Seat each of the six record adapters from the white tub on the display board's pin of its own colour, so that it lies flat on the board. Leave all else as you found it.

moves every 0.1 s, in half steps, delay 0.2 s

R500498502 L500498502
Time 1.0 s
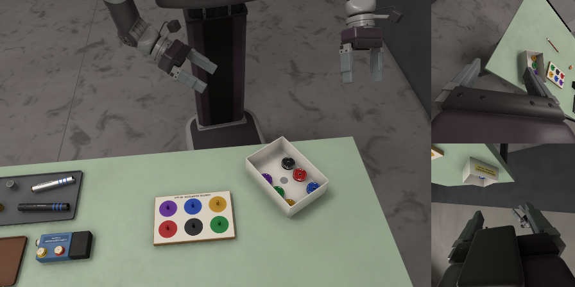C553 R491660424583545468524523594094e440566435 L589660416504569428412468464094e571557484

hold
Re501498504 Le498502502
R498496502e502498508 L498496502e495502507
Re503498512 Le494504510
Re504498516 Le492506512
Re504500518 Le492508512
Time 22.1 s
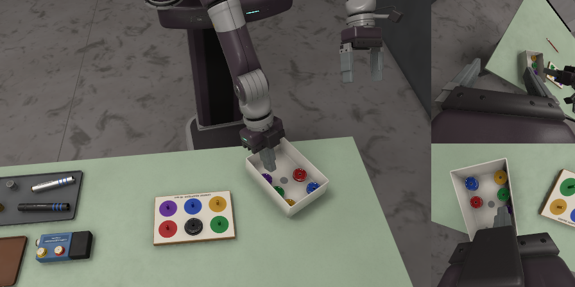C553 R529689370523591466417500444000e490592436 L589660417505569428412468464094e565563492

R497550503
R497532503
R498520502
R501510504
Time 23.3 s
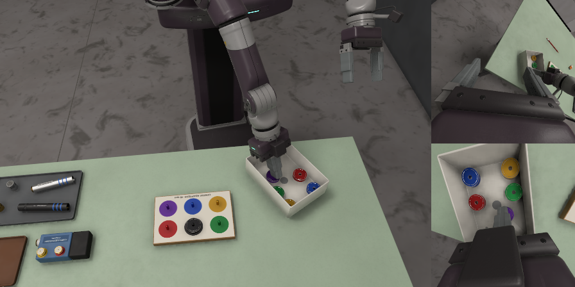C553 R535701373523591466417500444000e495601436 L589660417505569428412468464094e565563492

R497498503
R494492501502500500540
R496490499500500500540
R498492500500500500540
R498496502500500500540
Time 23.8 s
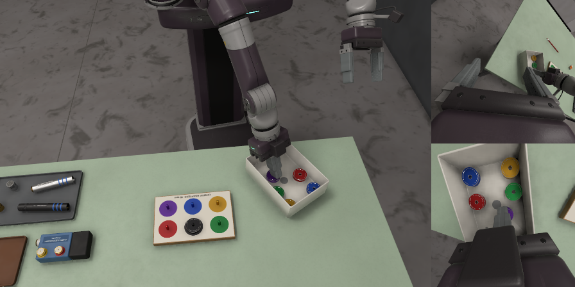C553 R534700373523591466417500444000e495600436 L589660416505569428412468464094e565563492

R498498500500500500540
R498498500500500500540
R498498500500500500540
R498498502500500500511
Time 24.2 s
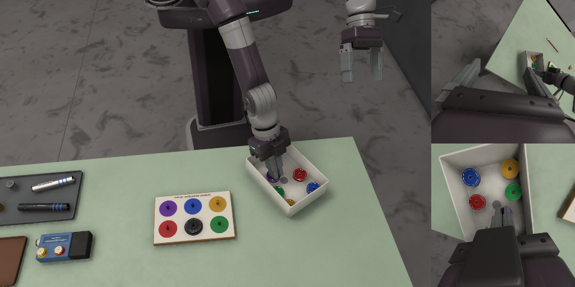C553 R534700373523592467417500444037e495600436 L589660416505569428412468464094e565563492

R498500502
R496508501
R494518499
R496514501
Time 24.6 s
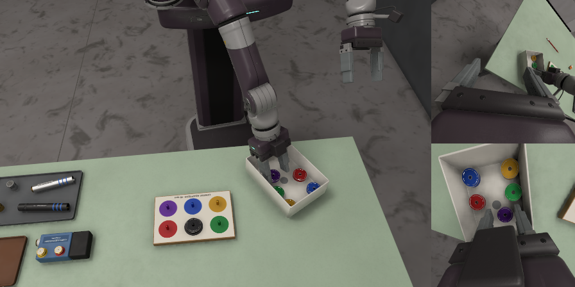C553 R534701373522592467417500444048e495601436 L589660417505569428412468464094e565563492

R498504500
hold
R498498502500500498477
hold
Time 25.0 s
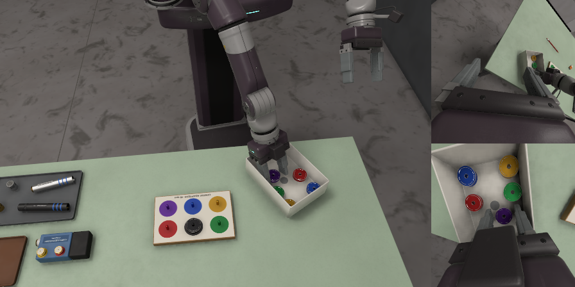C553 R534703373522592467417500444048e495603435 L589660416505569428412468464094e565563492

hold
hold
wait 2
R498480502
R498460502
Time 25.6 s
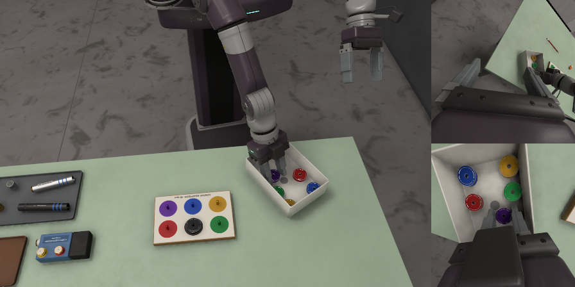C553 R534703373523591467417500444037e494603435 L589660416505569428412468464094e565563492

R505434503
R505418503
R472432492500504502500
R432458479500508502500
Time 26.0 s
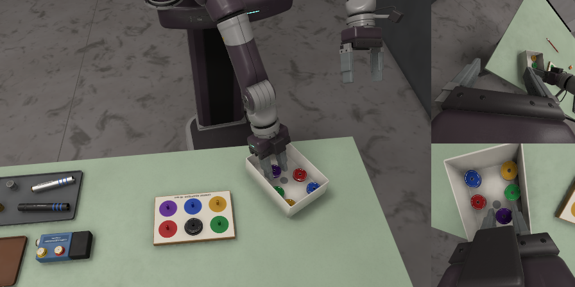C553 R535693373523591466417500444037e494593438 L589660416505569428412468464094e565563492

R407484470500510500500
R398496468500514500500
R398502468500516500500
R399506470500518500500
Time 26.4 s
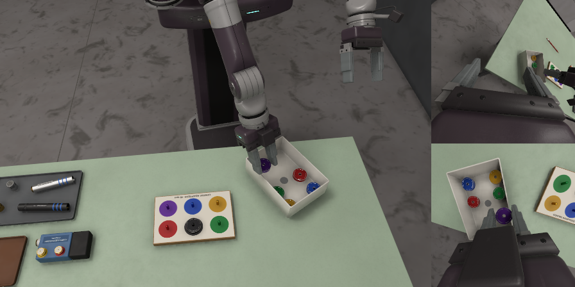C553 R520685368521591465414500449037e484587435 L589660416504569428412468464094e565563492

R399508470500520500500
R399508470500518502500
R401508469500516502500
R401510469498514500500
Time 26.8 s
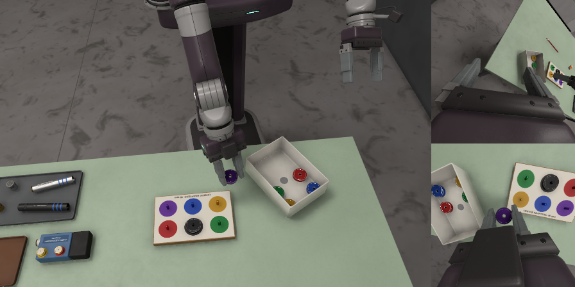C553 R498687360516591463408501461037e473588431 L589660416504569428412468464094e565563492

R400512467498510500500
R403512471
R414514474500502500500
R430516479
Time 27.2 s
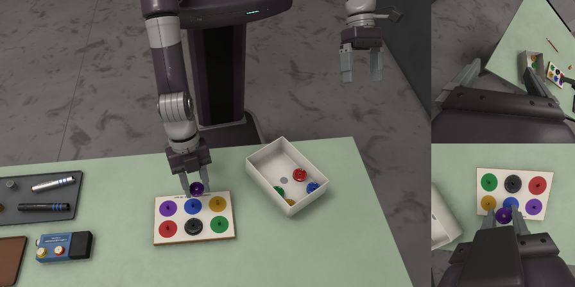C553 R477690353513592462405500469037e462593427 L589660416504569428412468464094e565563492

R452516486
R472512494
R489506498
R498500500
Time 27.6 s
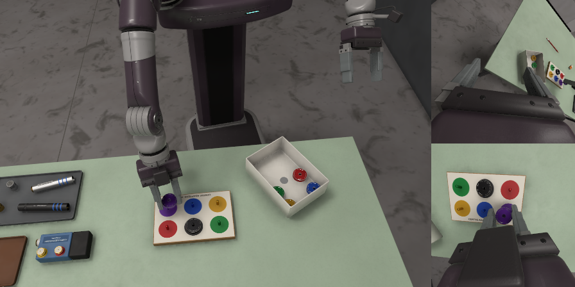C553 R464694349513592462405501469037e455599426 L589660416505569428412469464094e565563493

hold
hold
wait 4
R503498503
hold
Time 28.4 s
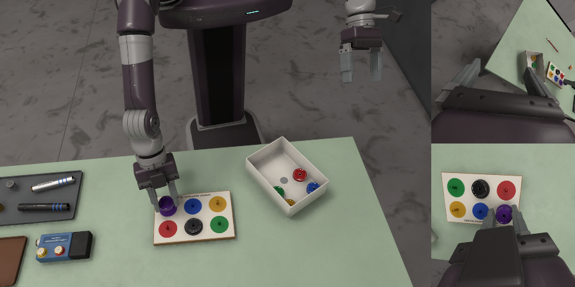C553 R463694348513591462405500469037e455599425 L589660416505569428412468464094e565563493

hold
hold
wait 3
R498498500500500500509
R498498498
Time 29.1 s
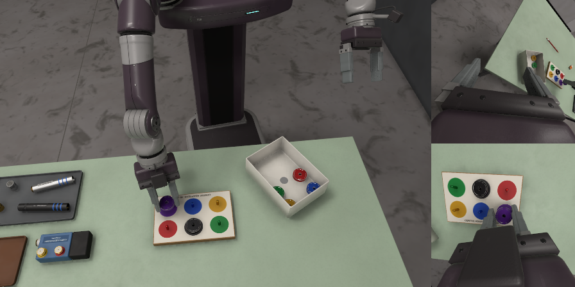C553 R464694349513591462405500469037e455599425 L589660416505569428412468464094e565563493

R498500500
R498504502
R498504502
R498504502
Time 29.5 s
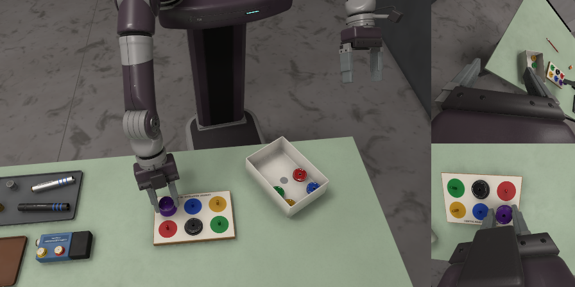C553 R463695348513592462405500469038e455600425 L589660416505569428412468464094e565563493

R499506504
R499508504
R499508504
R498510502
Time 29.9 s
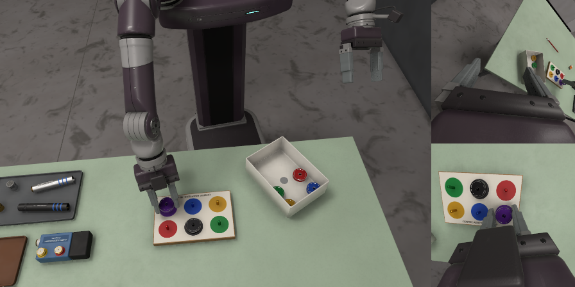C553 R463697348513591462405500469038e455601425 L589660416505569428412468464094e565563493

R498510502
R498510502
R500508502
R500504502
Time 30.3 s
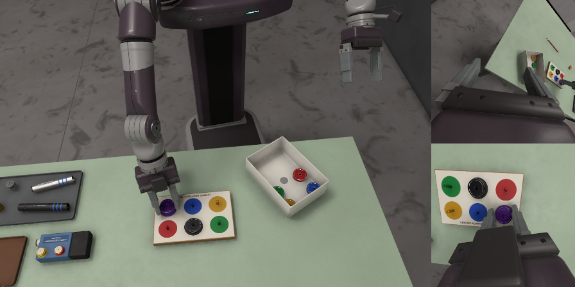C553 R463699348513591462405500469038e455603425 L589660417505569428412468464094e565563493

R498500502
hold
hold
R500498502500500500510
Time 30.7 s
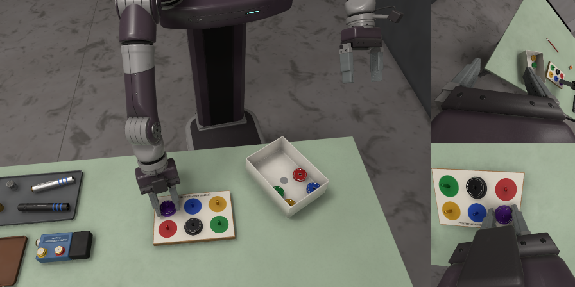C553 R463700348513591462405500469038e455604424 L589660416505569428412468464094e565563492

R500498502500500500509
R500494502
R500480502
R505462505
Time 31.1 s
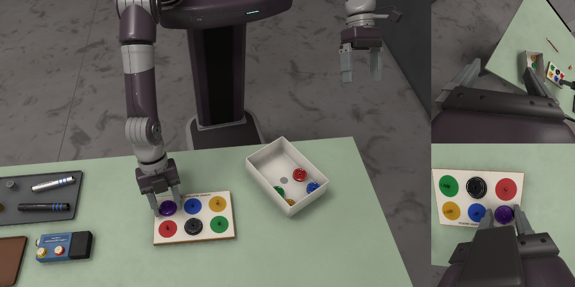C553 R463700348513591462405500469047e455603425 L589660416505569428412469464094e565563493

R529450512
R559446517498498500460
R585458524498494500460
R599478529500490500484
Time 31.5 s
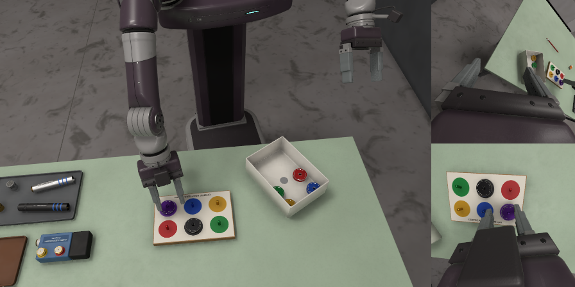C553 R470690350513591461405500469017e459594427 L589660416505569428412469464094e565563493

R603488530500488500500
R607492529500488498500
R605492529500486498500
R603494530500486498500
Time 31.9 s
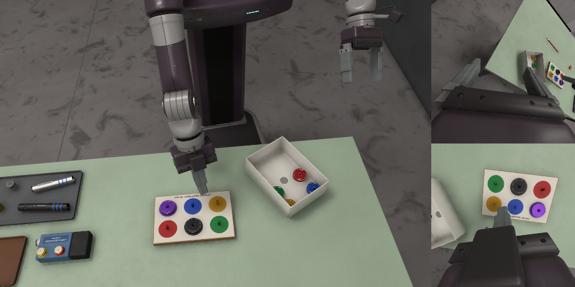C553 R492687356516591461408500461000e471590430 L589660416505569428412469464094e565563492

R605494529498486498500
R605494529498486498500
R605494529500486498500
R606496531500488498500
